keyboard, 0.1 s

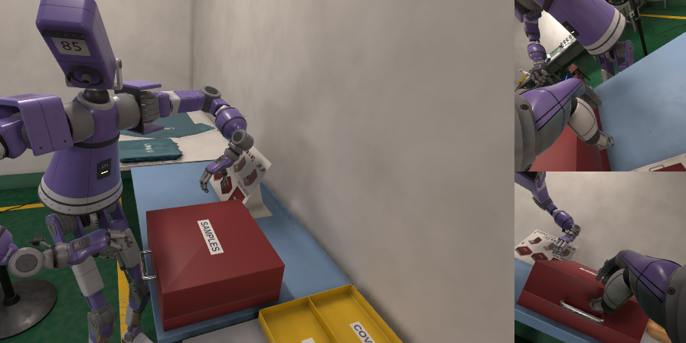R -331 638 723, 50 70 51, 67 -69 28, 40, tips 15 20 125, 24 74 126, 6 75 126, -10 40 66. L -111 637 1138, 0 100 -1, 88 0 48, 67, tips 15 -6 124, 21 -88 125, 4 -87 125, -12 -88 121. Base. Camera 806, 4 44 90, 99 -10 0

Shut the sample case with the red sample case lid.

esc
